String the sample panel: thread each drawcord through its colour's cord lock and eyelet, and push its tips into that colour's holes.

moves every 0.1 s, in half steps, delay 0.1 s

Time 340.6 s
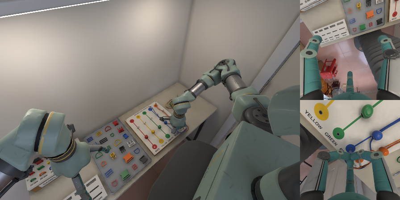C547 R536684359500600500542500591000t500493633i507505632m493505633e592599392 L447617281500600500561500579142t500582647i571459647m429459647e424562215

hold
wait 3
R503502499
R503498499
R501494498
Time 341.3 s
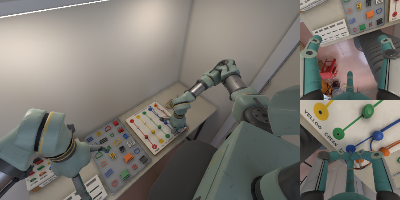C547 R535684359500600500542500591000t500493633i507505632m493505633e592599392 L447617281500600500561500579142t500582647i571459647m429459647e424562215

R501492498
hold
hold
hold
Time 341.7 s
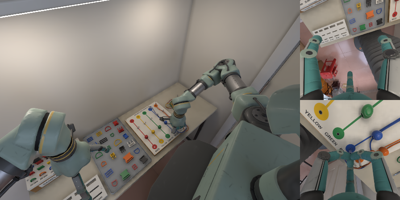C547 R535684359500600500542500591000t500493634i507505632m493505634e592599392 L447617281500600500561500579142t500582647i571459647m429459647e424562215

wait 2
R501492498t500504497i497497497m505497496
R501490498t500498498i501499499m500499497
R501488498t500493499i506502500m494502499
R501490498t500491500i508504501m493503499
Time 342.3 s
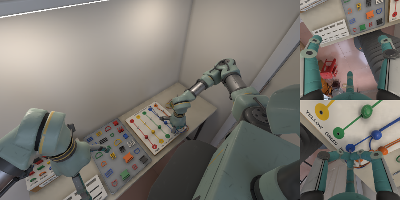C547 R535683359500600500542500591001t500492633i507504631m493505633e592598392 L447617281500600500561500579142t500582647i571459647m429459647e424562215

R501486498m493504500
R503480499500502500500t500496500
R506462507500516500500
R509450519500534500500
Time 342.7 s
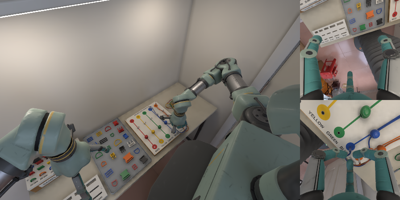C547 R536680359500600500543500590017t500484633i514508633m486508632e593597392 L447617281500600500561500579142t500582647i571459647m429459647e424562215

R517456540500568500500
R523476556500594500500e551486490
R528494570500612500500
R529498572500616500500
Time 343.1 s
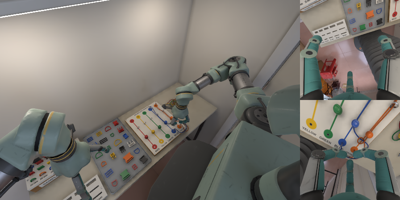C547 R539674367500600500578500563018t500483632i515508633m485508632e601594390 L447617281500600500561500579142t500582647i571459647m429459647e424562215

R529498572500618500500
R529498572501618498500
R529498572501618498500
R529496572501618498500
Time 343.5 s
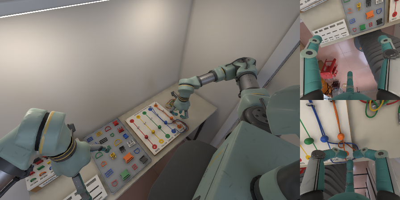C547 R544674381500600500600500494018t500483632i515508633m485508632e610594388 L447617281500600500561500579142t500582647i571459647m429459647e424562215

R530496570502618501500
R530496570502618501500
R530498570502616501500
R527498571500616500500
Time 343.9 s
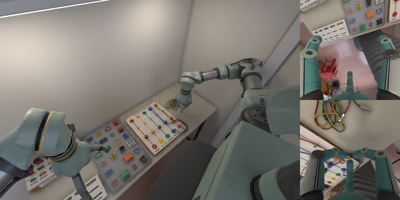C547 R549674394500600500569500428018t500483632i515508633m485508632e615594385 L447617281500600500561500579142t500582647i571459647m429459647e424562215

R527504571500616500500e499494502
R527512571501618498500e495498502
R528538570501614498500
R526562564501608498500
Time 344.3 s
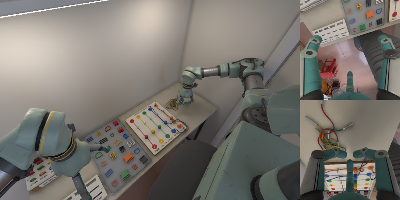C547 R554676408500600499502499400018t500483632i515508633m485508632e617593385 L447617281500600500561500579142t500582647i571459647m429459647e424562215

R521568551502586501500
R515556535502562501500
R510532518502534501500
hold
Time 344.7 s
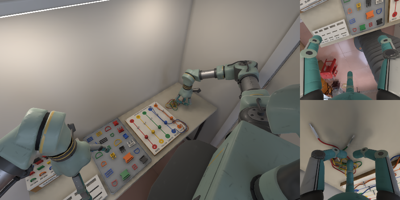C547 R558688417500600499453499412018t500483632i515508633m485508632e613597386 L447617281500600500561500579142t500582647i571459647m429459647e424562215

hold
hold
hold
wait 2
R515512496501496498500
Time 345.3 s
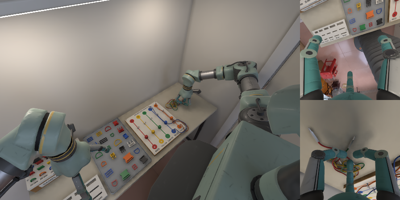C547 R558689418500600500450499413018t500483632i515508633m485508632e613598386 L447617281500600500561500579142t500582647i571459647m429459647e424562215

R528526495501494498500
R530534496500494500500
R519528497
hold
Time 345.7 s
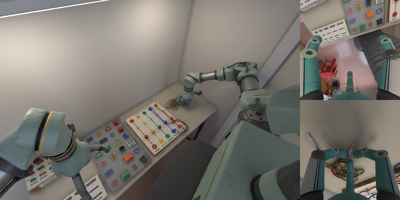C547 R562693417500600500453500412018t500483632i515508633m485508632e614599385 L447617281500600500561500579142t500582647i571459647m429459647e424562215

R501504498
hold
hold
hold
Rt500504500i496498500m503498500
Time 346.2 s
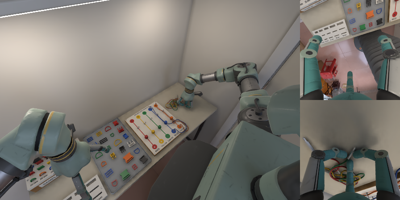C547 R562695417500600500453500412018t500483632i514508632m485508632e614599385 L447617281500600500561500579142t500582647i571459647m429459647e424562215

Rt500505500m504498500
Ri496498500
Rt500504500i496498500m504498500
Rt500504500i496498500m504498500
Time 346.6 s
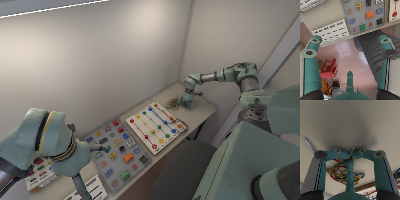C547 R562695418500600500453500412009t500488632i511506632m489507632e614599385 L447617281500600500561500579142t500582647i571459647m429459647e424562215

Rt500499500i496498500m504498500
Rt500498500i496497500m499500500
Ri496497500
Ri496497500
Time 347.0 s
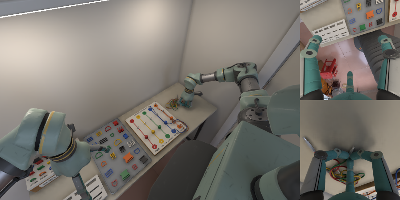C547 R562695417500600500453500412006t500487632i507505633m490506633e614599385 L447617281500600500561500579142t500582647i571459647m429459647e424562215

Rt500501499i499499499m502499499
Rt500503498i498497497m505497497
Rt500504498i497497496
Ri497497497
hold
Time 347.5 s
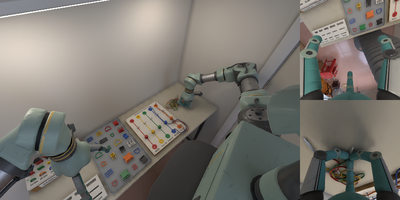C547 R562695418500600499453499412004t500488632i505504632m491505632e614599385 L447617281500600500561500579142t500582647i571459647m429459647e424562215

hold
R499496497
R499492497
R499488497
R501480498
R497460497
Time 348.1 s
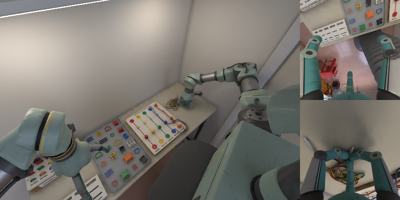C547 R562695418500600500453500412004t500488632i505504632m491505632e614599385 L447617281500600500561500579142t500582647i571459647m429459647e424562215

R495436498
R489414495502498501500
R489402495503494503500
R486392496504486506500
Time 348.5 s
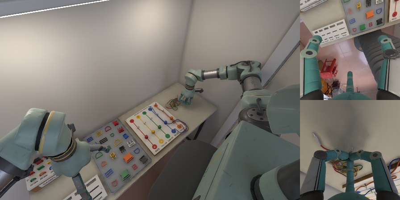C547 R561685417500600500453500412004t500488632i505504632m491505632e617596384 L447617281500600500561500579142t500582647i571459647m429459647e424562215

R486384496506480511500
R485380495507476514500
R486378496510474516500
R485378495510472516500
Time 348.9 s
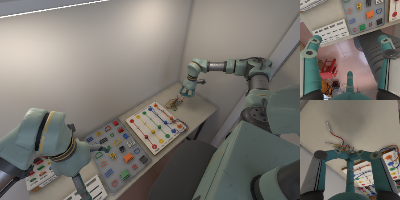C547 R559665417494600503463500407004t500488632i505504632m491506632e623591382 L447617281500600500561500579142t500582647i571459647m429459647e424562215

R485378495510472516500
R485378495511472514500
R485378495513472515500
R485380495514472513500
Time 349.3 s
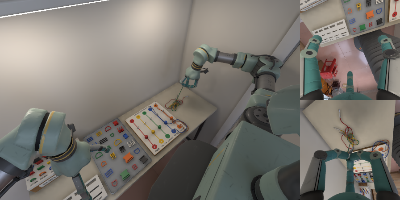C547 R555643417483598508480504402004t500488632i505504632m491506632e628587379 L447617281500600500561500579142t500582647i571459647m429459647e424562215

R485380495513474515500
R485382495514474513500
R486388496514476513500
R489408495513480510500
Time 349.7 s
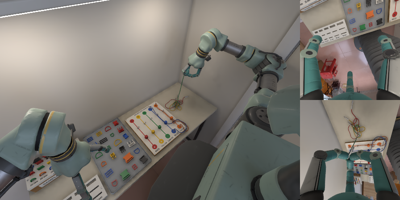C547 R552622417473595513496512401004t500488632i505504632m491506632e629585378 L447617281500600500561500579142t500582647i571459647m429459647e424562215

R493434497510486507500
R495462496
hold
hold
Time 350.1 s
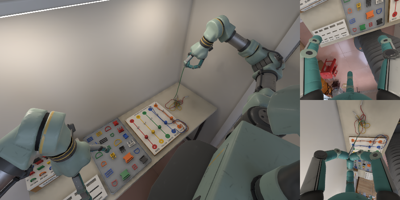C547 R551609417467593516505519402004t500488632i505504632m491506632e627584379 L447617281500600500561500579142t500582647i571459647m429459647e424562215

hold
hold
hold
hold
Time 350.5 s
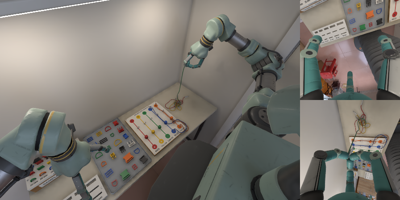C547 R550608417467593516505519402004t500488632i505504632m491506632e627584379 L447617281500600500561500579142t500582647i571459647m429459647e424562215

hold
hold
hold
hold
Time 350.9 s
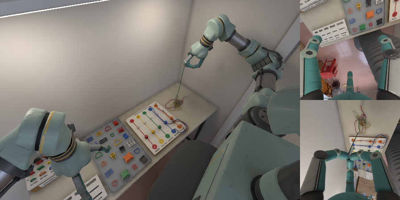C547 R550608417467593516505519402004t500488632i505504632m491506632e627584379 L447617281500600500561500579142t500582647i571459647m429459647e424562215

Ri497498498
hold
hold
Ri497497497
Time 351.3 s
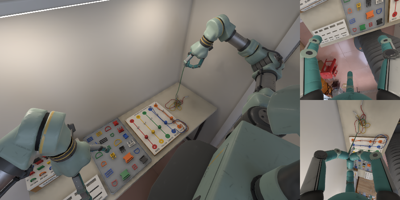C547 R550608417467593516505519402004t500488632i505505632m492506632e627584379 L447617281500600500561500579142t500582647i571459647m429459647e424562215

hold
hold
hold
hold
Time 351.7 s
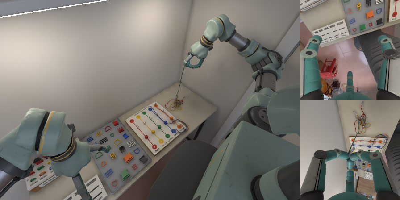C547 R550608417467593516505519402003t500488632i505505632m492506632e627584379 L447617281500600500561500579142t500582647i571459647m429459647e424562215

R502464495504496506500
R506430492508494512500
R510390487512492518500
R511372485513492519500
R512360483515490520500
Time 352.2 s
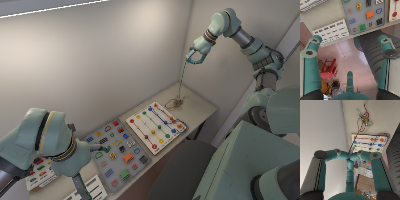C547 R551598416460590518507523403003t500488632i505505632m492506632e628583379 L447617281500600500561500579142t500582647i571459647m429459647e424562215

R511358485517490521500
R511360485517490521500
R511360485517492521500
R512362483517492521500
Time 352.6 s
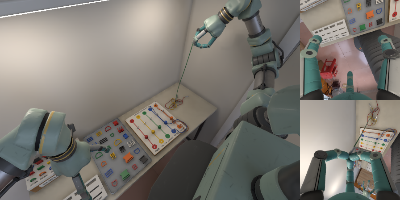C547 R553573414448582524509533406003t500488632i505505632m492506632e624579381 L447617281500600500561500579142t500582647i571459647m429459647e424562215

R512368483517492521500
R508392486514494517500e477452503
R507422490510496511500e491462496
R503456493506498505500e495478498
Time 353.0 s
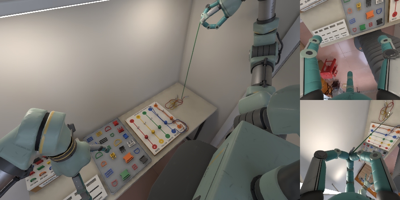C547 R554550412437572529508544410003t500488632i505505632m492506632e618571383 L447617281500600500561500579142t500582647i571459647m429459647e424562215

Re496490500
hold
hold
hold
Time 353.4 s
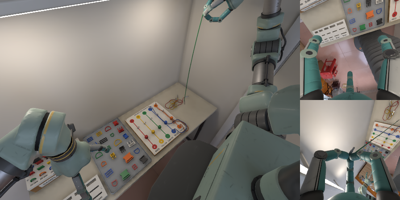C547 R555545412435570530508546412003t500488632i505505632m492506632e617568382 L447617281500600500561500579142t500582647i571459647m429459647e424562215

hold
hold
hold
R501496494
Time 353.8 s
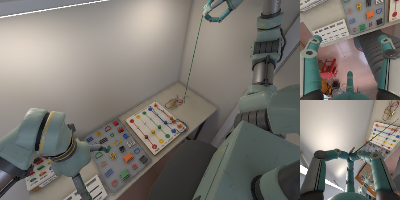C547 R555545412435570530508546412003t500488632i505505632m492506632e617568382 L447617281500600500561500579142t500582647i571459647m429459647e424562215

hold
hold
hold
hold
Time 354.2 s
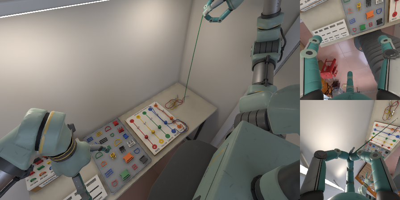C547 R555545411435570530508546412003t500488632i505505632m492506632e617568382 L447617281500600500561500579142t500582647i571459647m429459647e424562215

hold
hold
hold
hold
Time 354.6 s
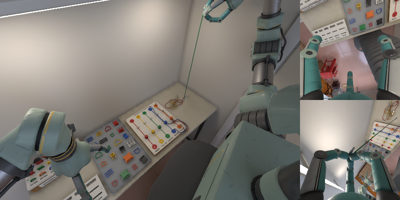C547 R555545411435570530508546412003t500488632i505505632m492506632e617568382 L447617281500600500561500579142t500582647i571459647m429459647e424562215

hold
hold
hold
hold
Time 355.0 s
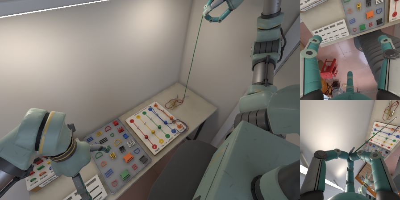C547 R555545411435570530508546412003t500488632i505505632m492506632e617568382 L447617281500600500561500579142t500582647i571459647m429459647e424562215

hold
hold
hold
hold
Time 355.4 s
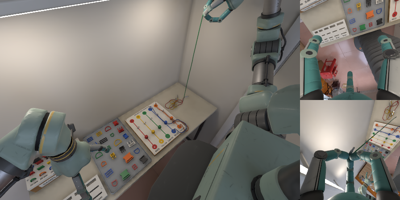C547 R555545411435570530508546412003t500488632i505505632m492506632e617568382 L447617281500600500561500579142t500582647i571459647m429459647e424562215

hold
hold
hold
hold
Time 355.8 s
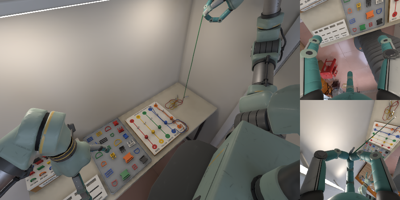C547 R555545411435570530508546412003t500488632i505505632m492506632e617568382 L447617281500600500561500579142t500582647i571459647m429459647e424562215

hold
hold
hold
hold
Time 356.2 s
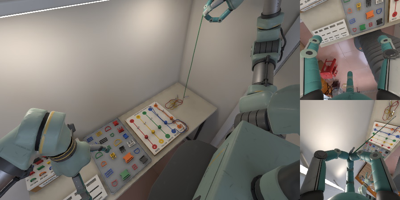C547 R555545411435570530508546412003t500488632i505505632m492506632e617568382 L447617281500600500561500579142t500582647i571459647m429459647e424562215

hold
hold
R510498493
R517500492
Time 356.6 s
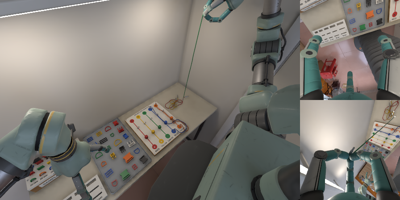C547 R555545411435570530508546412003t500488632i505505632m492506632e617568382 L447617281500600500561500579142t500582647i571459647m429459647e424562215

R523502488
R523502488
R523502488
R523502488
